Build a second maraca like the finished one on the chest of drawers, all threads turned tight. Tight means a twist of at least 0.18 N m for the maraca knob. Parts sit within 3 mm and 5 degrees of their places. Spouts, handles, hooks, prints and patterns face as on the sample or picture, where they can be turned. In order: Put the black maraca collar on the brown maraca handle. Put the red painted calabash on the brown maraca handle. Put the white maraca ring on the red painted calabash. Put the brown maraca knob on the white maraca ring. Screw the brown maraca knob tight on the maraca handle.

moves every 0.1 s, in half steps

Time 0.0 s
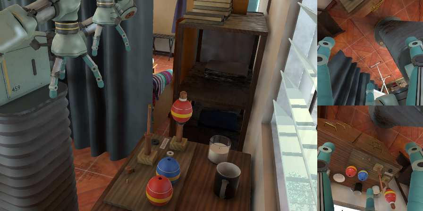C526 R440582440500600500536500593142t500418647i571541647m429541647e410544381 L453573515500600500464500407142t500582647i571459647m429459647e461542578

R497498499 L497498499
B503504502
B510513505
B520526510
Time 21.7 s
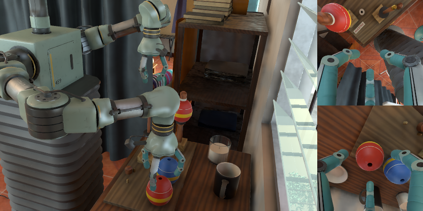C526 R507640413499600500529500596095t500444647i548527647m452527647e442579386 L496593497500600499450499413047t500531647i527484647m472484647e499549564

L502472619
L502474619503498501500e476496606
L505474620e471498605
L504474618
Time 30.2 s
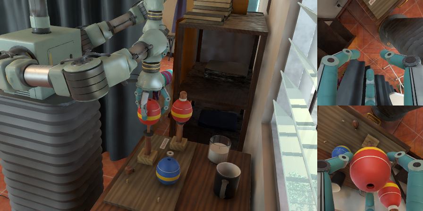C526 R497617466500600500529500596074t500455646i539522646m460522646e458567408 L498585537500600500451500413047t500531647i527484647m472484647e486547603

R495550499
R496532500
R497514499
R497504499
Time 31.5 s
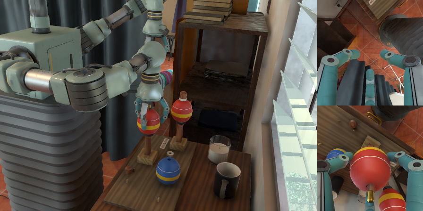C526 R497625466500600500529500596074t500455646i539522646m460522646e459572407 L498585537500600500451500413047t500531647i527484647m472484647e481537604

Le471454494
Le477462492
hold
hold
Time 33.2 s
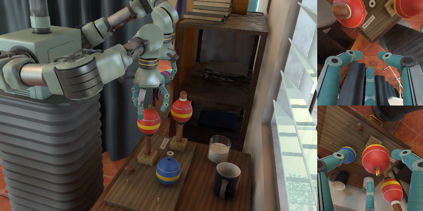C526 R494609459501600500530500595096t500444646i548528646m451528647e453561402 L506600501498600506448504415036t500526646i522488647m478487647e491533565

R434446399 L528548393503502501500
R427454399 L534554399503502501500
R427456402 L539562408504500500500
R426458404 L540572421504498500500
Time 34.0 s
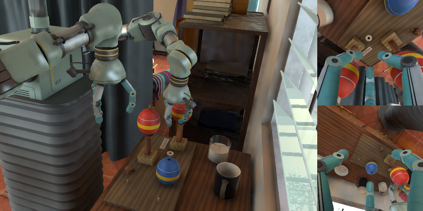C526 R468593421501600501530499595096t500444646i548528646m451528647e418553376 L520628470496599513447509416036t500526646i522488647m478487647e495555527

R443468429498498501500 L516608479505504501500
R456476449 L515600489503504501500
R473484469 L511584496500506500500
R486490487 L508560502500504500500
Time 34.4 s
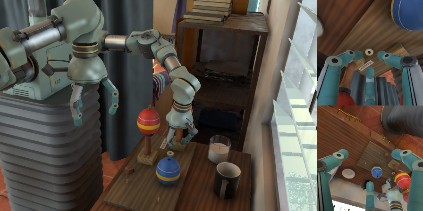C526 R459588410500600501529499596096t500444646i548528646m451528647e405552372 L523647466495599516445510417036t500526646i522488647m478487647e495570518

L504538502
L500516504
L498504504
hold
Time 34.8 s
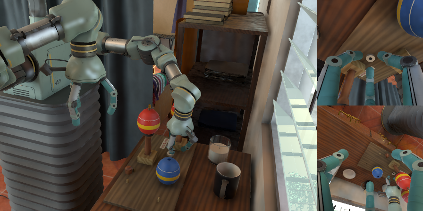C526 R458588409500600500529500596096t500444646i548528646m451528647e404552371 L523652466495599516444510418036t500526646i522488647m478487647e495574517

hold
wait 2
R501496506 L499496505
hold
R500496507
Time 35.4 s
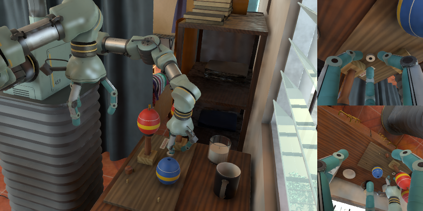C526 R459588410500600500529500596096t500444646i548528646m451528647e404552372 L524652466495599516444510418036t500526646i522488647m478487647e495574517

hold
hold
hold
L494502510499504498500
L491508517498506497500
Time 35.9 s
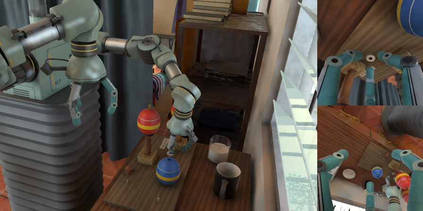C526 R459588410500600500529500596096t500444646i548528646m451528647e405552372 L523652467495599516444511418036t500526646i522488647m478487647e495573518

L484520528497510495500
L479528535495512496500
L476536539495512496500
L479538535495512496500
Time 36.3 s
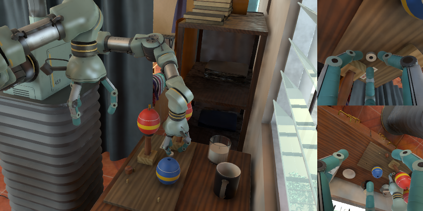C526 R459588410500600500529500596096t500444646i548528646m451528647e405552372 L521657472499599514438510422036t500526646i522488647m478487647e498573526

L485534525
L492524514
L497512506
hold
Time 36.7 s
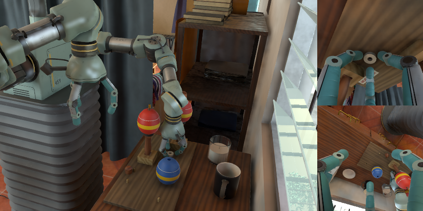C526 R459588410500600500529500596096t500444646i548528646m451528647e404552372 L519663475501599513436510424036t500526646i522488647m478487647e500575530

hold
hold
Lt500496500i496502500m503502500
Lm504503500
Lt500496500i495502500m504503500
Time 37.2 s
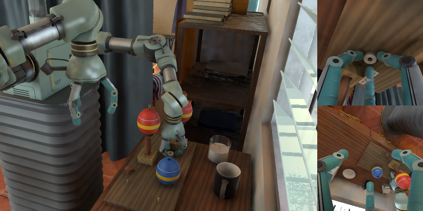C526 R459588410500600500529500596096t500444646i548528646m451528647e405552372 L519663475501599513436510424030t500523646i520489647m480488647e500575530

Lt500496500i495503500m504503500
Lt500496500i495503500m504502500
Lt500496500i495503500m505502500
Lt500496500i495503500m505502500
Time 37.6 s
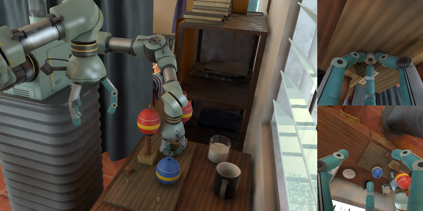C526 R459588410500600500529500596096t500444646i548528646m451528647e405552372 L519663475501599513436510424020t500518646i514492647m484491647e500575530

Lt500496500i495503500m505503500
Lt500501500i499500500m502502500
Lt500497498i494503496m506504496
Lt500495497i492505495m508505495
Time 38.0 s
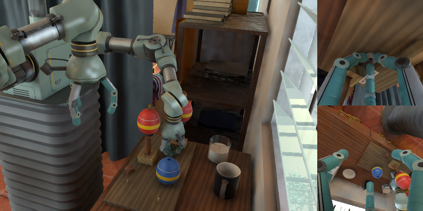C526 R459588410500600500529500596096t500444646i548528646m451528647e405552372 L519663475501599513436510424015t500517646i512493647m486492647e500575530

L498492501t500494497i492505495m509505495
L500482496t500495498i491505495m510505495
L506474487501496502500t500494498i490505495m511506494
L513466479502492503500t500493497i489506494m511506494
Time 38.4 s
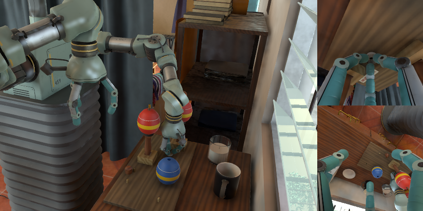C526 R459588410500600500529500596096t500444646i548528646m451528647e405552372 L520661474500599513436510424013t500515646i511494646m487493647e499574528

L518454471503486505500t500492496i488506493m513507493
L519440468503484505500t500491496i487507492m513507492
L511418475499480503500
L500398484498478501500
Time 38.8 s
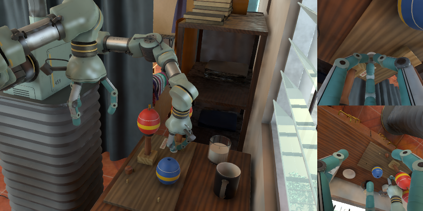C526 R459588410500600500529500596096t500444646i548528646m451528647e404552372 L523650468496599515444510418013t500515646i511494646m487493646e496571521

L488384495495478499500
L480382502494478497500
L472382507493478495500
L467384507493478495500
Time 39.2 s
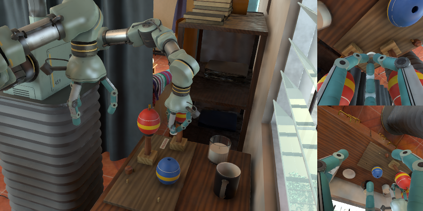C526 R459588410500600500529500596096t500444646i548528646m451528647e405552372 L520629467496599510457507410013t500515646i511494646m487493646e495557525

L457386506493478495500
L449390504493478495500
L438396504493478495500
L428404503494478497500
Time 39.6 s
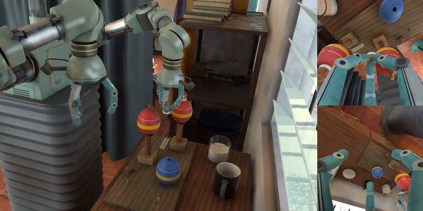C526 R459588410500600500529500596096t500444646i548528646m451528647e405552372 L512609467499600505470504405013t500515646i511494646m487493646e492542532

L427424501494480497500
L433444500494484497500
L449464500495488499500
L465478500
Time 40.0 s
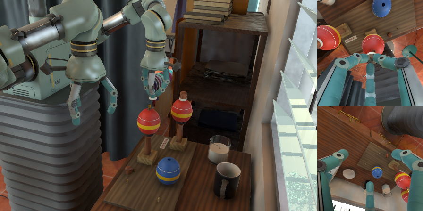C526 R459588410500600500529500596096t500444646i548528646m451528647e405552372 L499597466501600500481501402013t500515646i511494646m487493646e489534536

L482488501498496501500
hold
hold
hold
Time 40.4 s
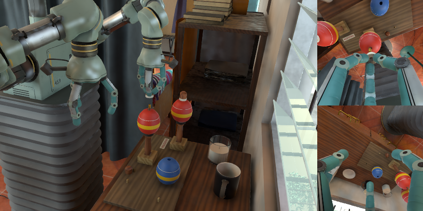C526 R459588410500600500529500596096t500444646i548528646m451528647e405552372 L497596466500600500483500402013t500515646i511494646m487493646e488533536

L499506505
L500516507
L501528509
L501536509
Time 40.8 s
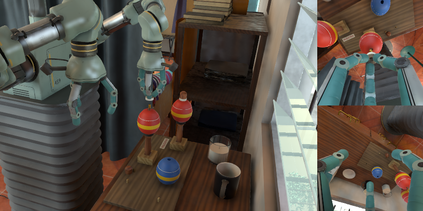C526 R459588410500600500529500596096t500444646i548528646m451528647e405552372 L498599467500600500483500402013t500515646i511494646m487493646e489535537

L500536507
L498530504
L497524502e505512493
L497524502
